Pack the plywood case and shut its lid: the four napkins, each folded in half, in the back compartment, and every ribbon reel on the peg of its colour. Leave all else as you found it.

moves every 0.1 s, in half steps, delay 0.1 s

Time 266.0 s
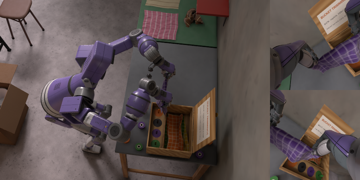C561 R537881440500600499599500488000t515539626i521552626m504549627r487547622e474861385 L542881483499600500401499512000t514457623i521446626m504442624r488449622e496869550

R521498434 L521498434
R523500433 L523500433e510484439
R523500433 L523500433
R521500436 L521498436
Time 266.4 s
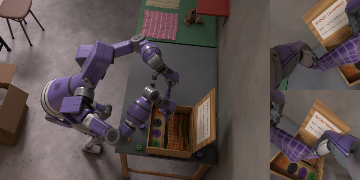C561 R542881426500600499599500488000t515539626i521552626m504549627r487547622e471864379 L547881469499600500401499512000t514457622i521446626m504442624r488449622e499867537

R521498434 L521500434
R523500435 L521500434
R523500435 L521500436
R520500440 L521500442
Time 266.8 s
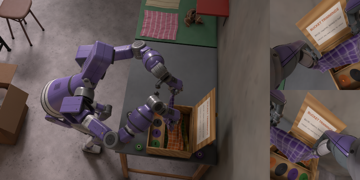C561 R546881412500600500599500488000t515539626i521552626m504549627r487547622e468866375 L552881455499600500401499512000t514457622i521446626m504442624r488449622e500865523

R516498448 L517500449499500498500
R513498459 L513500457
R512500468 L511498466
R509500474 L509500474
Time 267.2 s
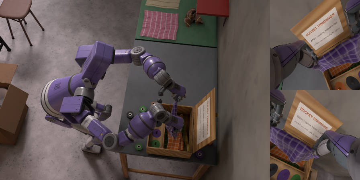C561 R550881402500600500599500488000t515539626i521552626m504549627r487547622e467868373 L555881445499600500401499512000t514457622i521446626m504442624r488449622e498863510

R507500481 L507500481
R503500489 L503500489
hold
hold
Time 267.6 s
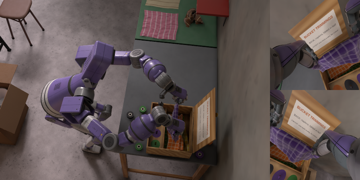C561 R551881398500600499599500488000t515539626i521552626m504549627r487547622e467868373 L556881441500600500401500512000t514457622i521446626m504442624r488449622e497863505

hold
hold
hold
hold
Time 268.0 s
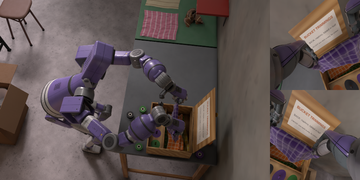C561 R551881398500600499599500488000t515539626i521552626m504549627r487547622e467868373 L556881442500600500401500512000t514457622i521446626m504442624r488449622e497863505

hold
hold
hold
hold
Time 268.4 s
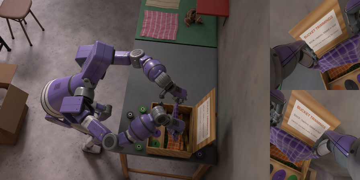C561 R551881398500600499599500488000t515539626i521552626m504549627r487547622e467868373 L556881442500600500401500512000t514457622i521446626m504442624r488449622e497863505

hold
hold
R500504500 L500504500
R500510500 L500510500
R500518500 L502518499
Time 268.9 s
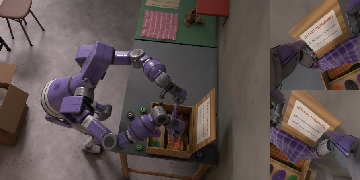C561 R551881398500600499599500488000t515539626i521552626m504549627r487547622e467868373 L556881442500600500401500512000t514457622i521446626m504442624r488449622e497863505

R500524500 L502522499
R502528499 L500528500
R502532501 L501532502e507516517
R501536502 L501536502e508518514
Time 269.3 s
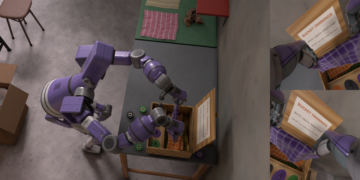C561 R551886398500600499599500488000t515539626i521552626m504549627r487547622e466871372 L556886441500600500401500512000t514457622i521446626m504442624r488449622e498866506

R500536500502500499500 L500536500e507514510
R499536498 L500536500
R502536499 L500536500
R500536500e495508491 L500534500
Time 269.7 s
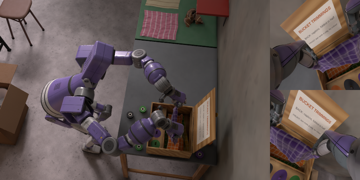C561 R551893398500600500599500488000t515539626i521552626m504549627r487547622e465875369 L557894442500600500401500512000t514457622i521446626m504442624r488449622e500869509

R500536500 L500536500
R498536501 L500536500
R498538501 L500536500
R496536501 L496536501
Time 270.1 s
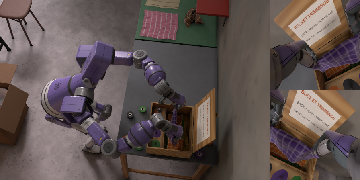C561 R551901398500600500599500488000t515539626i521552626m504549627r487547622e464877368 L557901442500600500401500512000t514457622i521446626m504442624r488449622e501874511

R494532500 L492534500
R484526502 L484526502
R474514503 L474514503
R466508503 L466508505
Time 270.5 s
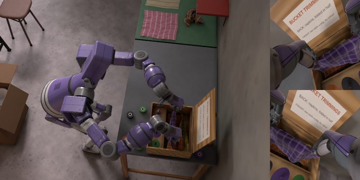C561 R550908398500600500599500488000t515539626i521552626m504549627r487547622e462881366 L555908442500600500401500512000t514457622i521446626m504442624r488449622e502878513

R464504504 L464506504
R464506504 L464504504
R468506505 L468506503
R484514502 L484514502
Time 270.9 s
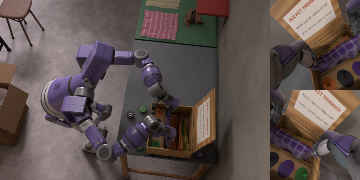C561 R542909399501600500599499488000t515539626i521552626m504549627r487547622e457882362 L547909443500600500401500512000t514457622i521446626m504442624r488449622e503879517

R502524499501500502500 L502524501e501508504
R516530498 L516528498e500508500
R520528498 L520528496
R516524498 L516526498
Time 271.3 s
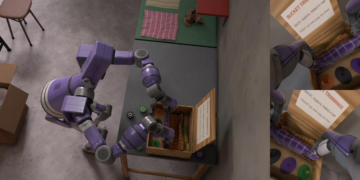C561 R541914399500600500599500488000t515539626i521552626m504549627r487547622e456884361 L547914443500600500401500512000t514457622i521446626m504442624r488449622e503881518

R508524500 L510524499
R504520499 L504518501
R504514499 L502514499
L502508499
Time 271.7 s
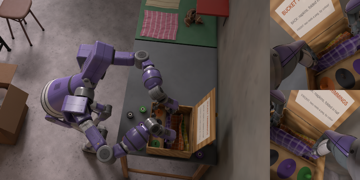C561 R544918399500600500599500488000t515539626i521552626m504549627r487547622e457886362 L549918443500600500401500512000t514457622i521446626m504442624r488449622e503884517

hold
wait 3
R500502500
R500504500 L500504500
R502508499 L502508499
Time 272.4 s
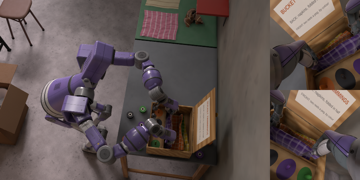C561 R544919399500600500599500488000t515539626i521552626m504549627r487547622e457886362 L549919442500600500401500512000t514457622i521446626m504442624r488449622e503884517

R504512499e502498501 L506512498
R508516500499500498500e502500501 L508516500499500498500
R514518498499500496500e502504501 L514518498498500494500
R520518496498500492500 L520516498498500492500
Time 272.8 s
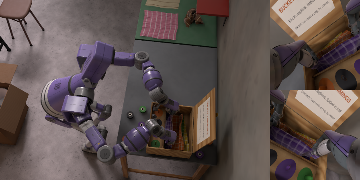C561 R545922399500600500599500488000t515539626i521552626m504549627r487547622e457886362 L550922442500600500401500512000t514457622i520446626m504442624r488449622e503886517

R524518497499500490500 L524516497500500492500
R524516497499500490500 L524516497499500490500
R524516497500500492500 L524516495497500490500
R524516497500500492500 L524516497498500492500
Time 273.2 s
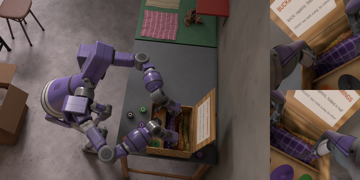C561 R550925398506600499599494488000t515539626i521552626m504549627r487547622e458888363 L555925442506600499401506512000t514457623i520446626m504442624r488449622e503888517

R524516497498500492500 L524516497500500492500
R522516496498500492500 L522516496500500492500
R522518496500500492500 L522518496500500492500e499504496
R524518497500500492500 L522518496498500492500
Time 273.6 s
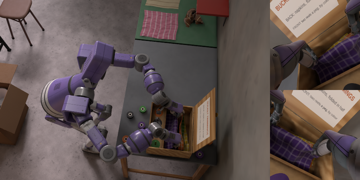C561 R555929398512599498599488488000t515539626i521552626m504549627r487547622e460891364 L560929441512599499401512512000t514457623i520446626m504442624r488449622e503890516

R522518498500500492500 L522518498498500492500
R522520498497500490500 L522520498500500492500
R520522496497500490500 L522522498499500490500
R520520496500500492500 L520520496498500492500
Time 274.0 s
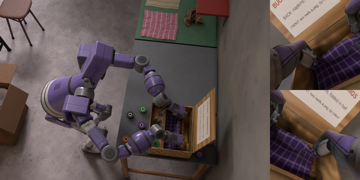C561 R560933397518598498598482488000t515539626i521552626m504549627r487547622e461893365 L565933441518598498402518512000t514458623i520447626m504442624r488449622e503892515

R518518497500500494500 L516518499498500492500
R514514498500500494500 L514514498
R510512499499500496500 L510512499499500496500
R508508500499500496500 L508508498499500496500
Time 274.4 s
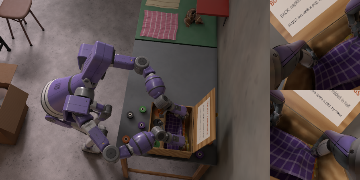C561 R564937396523597497597477488000t515539626i521552626m504549627r487547622e462896366 L569936440523597497403523512000t514458623i520447626m504442624r488449622e503895514

hold
hold
hold
L500500500
R499502498 L500502500
